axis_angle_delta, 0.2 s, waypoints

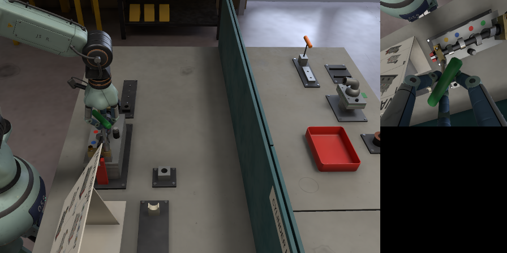R 310 47 246, -7 2 -100, 81 58 -5, 4, tips 0 -12 146, 9 6 146, -6 4 146. Base. Camera 497 -758 977, 6 73 -68, 100 -6 3

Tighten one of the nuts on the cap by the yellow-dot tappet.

position: 0.0 0.1 0.0; rotation: 0.00 0.00 -1.00 26.5; gripper: 0.0; thumb: 0.1 1.4 -0.8; index: -0.9 -1.3 -0.7; middle: 0.5 -0.4 -0.3
base: 0.0 0.0 0.0
